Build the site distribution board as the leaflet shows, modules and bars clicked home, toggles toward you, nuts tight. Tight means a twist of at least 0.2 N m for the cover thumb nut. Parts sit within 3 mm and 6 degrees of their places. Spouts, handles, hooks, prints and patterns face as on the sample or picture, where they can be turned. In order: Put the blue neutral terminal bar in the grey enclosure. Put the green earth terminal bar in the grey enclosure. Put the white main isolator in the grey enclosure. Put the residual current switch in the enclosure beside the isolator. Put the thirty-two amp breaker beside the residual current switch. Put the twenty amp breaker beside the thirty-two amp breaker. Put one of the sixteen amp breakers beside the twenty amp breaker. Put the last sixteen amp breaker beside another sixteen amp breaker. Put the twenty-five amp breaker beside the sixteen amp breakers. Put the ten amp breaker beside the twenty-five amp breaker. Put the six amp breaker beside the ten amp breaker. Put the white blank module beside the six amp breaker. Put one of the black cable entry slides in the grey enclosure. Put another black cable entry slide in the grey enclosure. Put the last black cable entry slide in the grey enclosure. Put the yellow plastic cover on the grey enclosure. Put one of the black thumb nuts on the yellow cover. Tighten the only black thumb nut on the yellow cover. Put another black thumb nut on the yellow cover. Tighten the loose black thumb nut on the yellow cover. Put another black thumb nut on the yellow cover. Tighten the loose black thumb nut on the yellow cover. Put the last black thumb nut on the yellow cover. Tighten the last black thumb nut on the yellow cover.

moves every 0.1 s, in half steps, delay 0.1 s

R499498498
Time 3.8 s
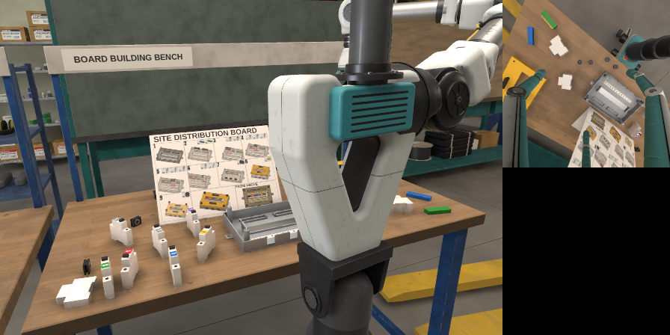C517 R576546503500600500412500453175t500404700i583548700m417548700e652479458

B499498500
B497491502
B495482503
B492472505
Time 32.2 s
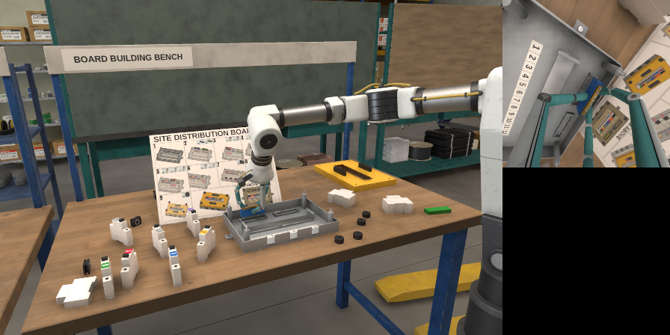C517 R503615498487593534468463587024t500498695i520517701m481518701e598535496

R503514497
R502516496
R502514496
R501510498
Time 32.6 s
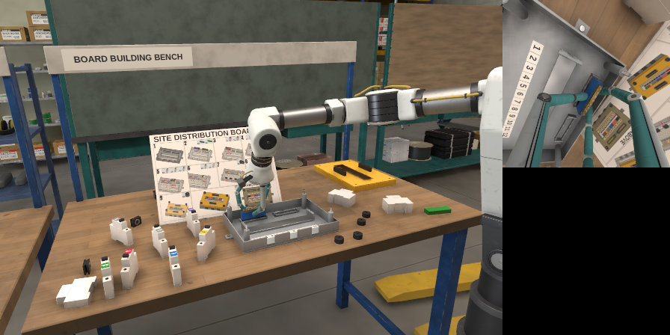C517 R503618498488594532468466589024t500498695i520517701m481518701e598536496

R501506498
hold
hold
hold
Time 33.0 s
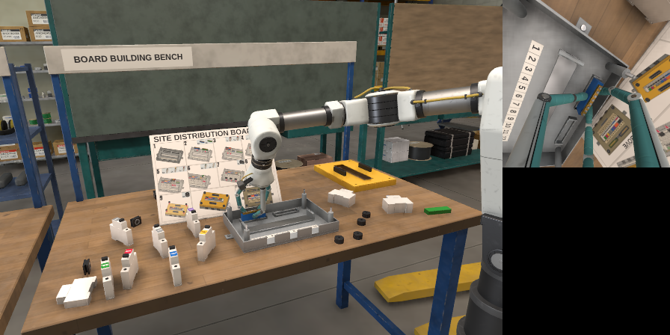C517 R503619498488594531468466589024t500498695i520517701m481518701e598537496

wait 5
R501500498500502500500
R501502498
R502508496
R502514496
R502522496e499520493
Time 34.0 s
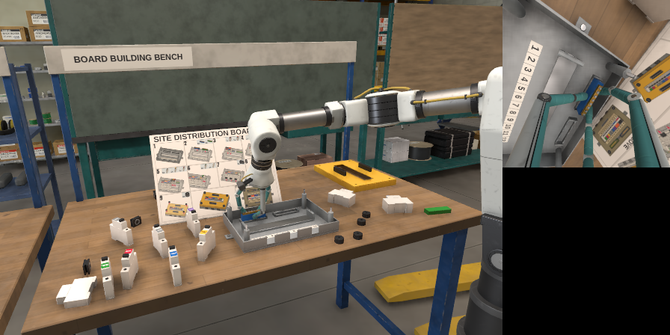C517 R503619498488594532469466589024t500498695i520517701m481518701e598537496

R501528498e498524490
R501532498
R500534500
hold
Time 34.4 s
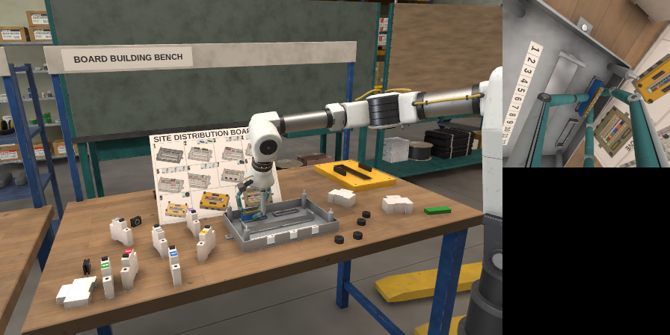C517 R503621497487594532469466589024t500501693i519519701m482521700e598539495

hold
R501522503
R501514503
R501502503
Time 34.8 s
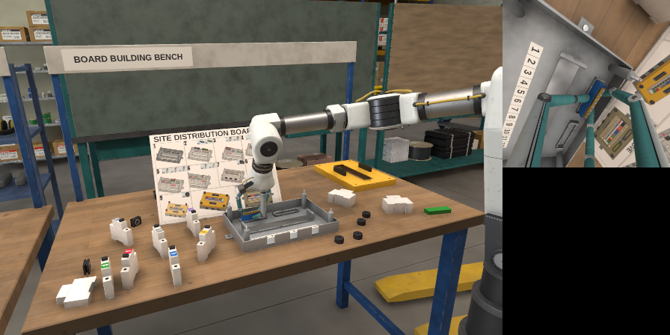C517 R503621497487594532469465589025t500502692i519520701m483521700e598539495

R501492503
R501490503
R502490501
hold
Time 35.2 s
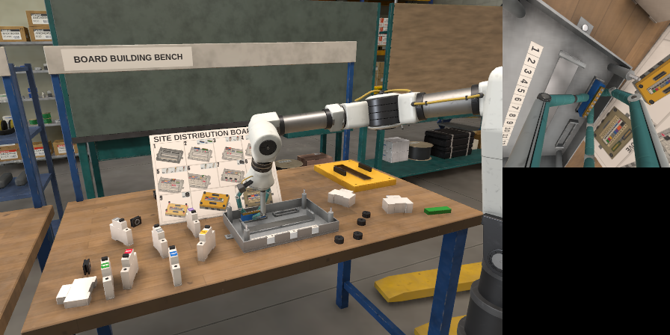C517 R503621497488594531469467589023t500500693i519519701m483520701e598538495

hold
R501492498
hold
hold
Rt500471508i522513500m479512500
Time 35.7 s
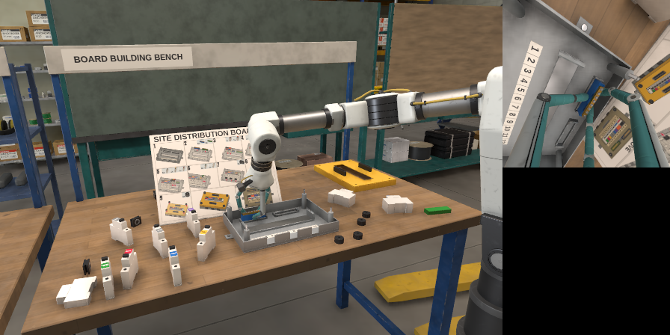C517 R503620498488594531469467589022t500499693i519518701m483519701e598538496

Rt500469509i523513501m477514501
Rt500468508i524516501m476516501
Rt500471503i513508498m485508498
Rt500473502i507505497m495501498
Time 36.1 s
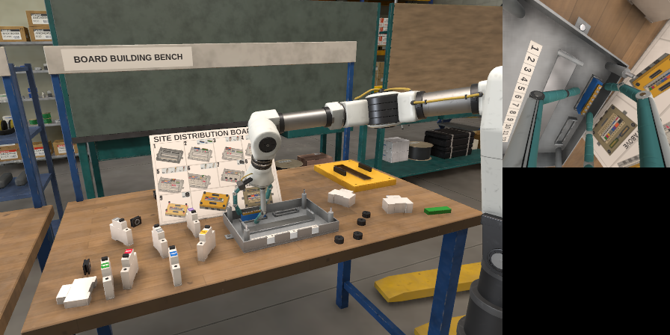C517 R503619498488594531469466589071t500476700i541529702m460532702e598537496

Rt500473501i503503497m500498498
Rt500474500i498503498m507496499
Rt500476500i493503500m509496500
Rt500480501i489503502m504499501
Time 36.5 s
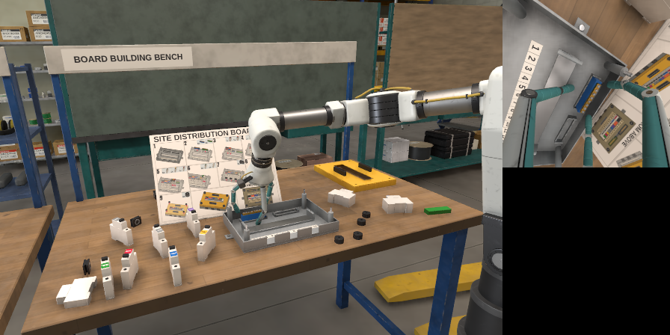C517 R503618498488594531469467589080t500463700i543529699m461529699e598537496

Ri488503503m500501501
hold
R502514495
hold
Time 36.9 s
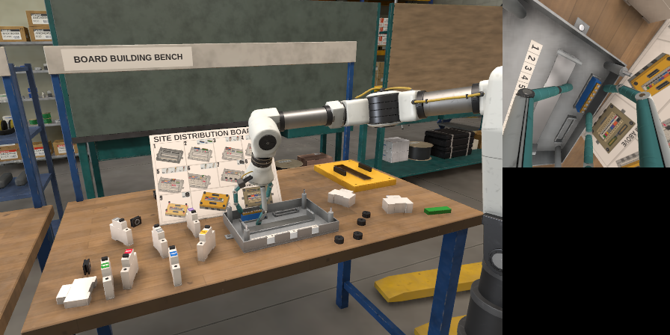C517 R503618498487594531469467589072t500462699i532527702m462529700e598537496

hold
R501512498
R499510502
R499498502
R500482500
R503450499t500484501i511504499
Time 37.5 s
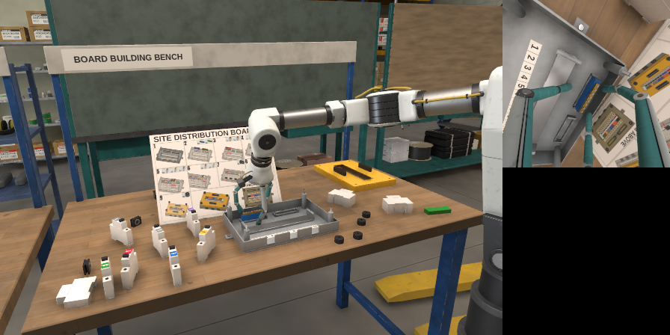C517 R503617499488594531469467589072t500459700i531525702m462527700e598537496

R508418497500504500500t500484500i520508497m499505501
R522396499497508501500t500487499i520508497m498506501
R545396502490514502500t500494500i506501499m498499500
R576418507484522502500t500497500i495495500m498495499
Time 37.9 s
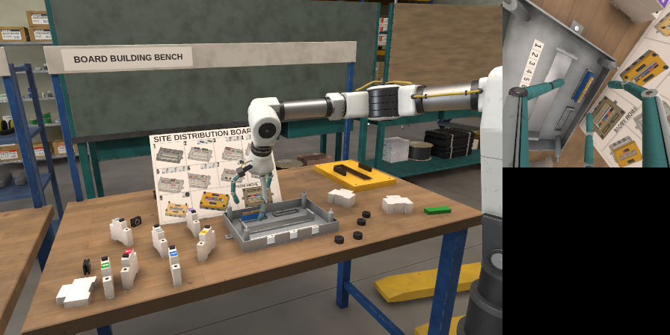C517 R504606499488594531471467590100t500440700i550532699m461532701e600530500

R569450506486520503500i493494501m498494499
R549476504i495495500m498496499
R522492499496508500500m498498499
hold
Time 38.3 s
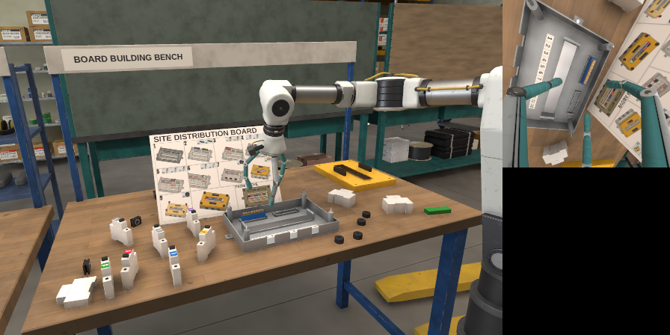C517 R514598500489596525480473594094t500438700i543526700m459525700e608528507

hold
hold
R513498499497504501500
R532498501494510499500
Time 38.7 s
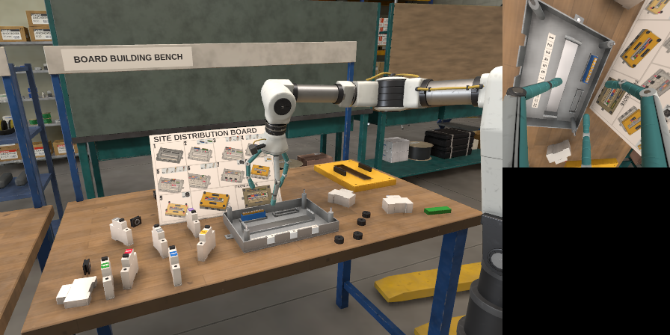C517 R515598500490596525481474595094t500438700i543525700m458525699e608528508

R566496505487520501500
R597496507480530500500
R630498513473540501500
R652500516468548499500
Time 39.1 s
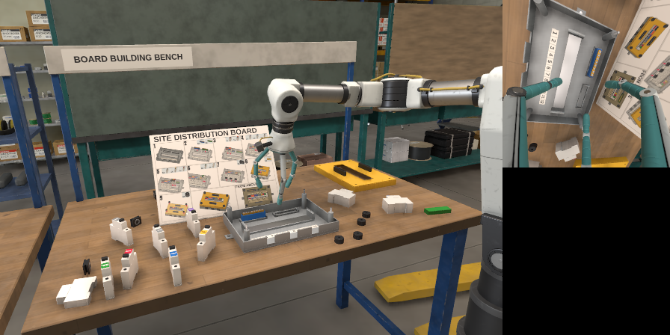C517 R525598500491598519492480598094t500438700i543525700m458525699e619530516

R667502516464552497500
R674504517465554496500
R675506515466554494500
R675506515465554489500
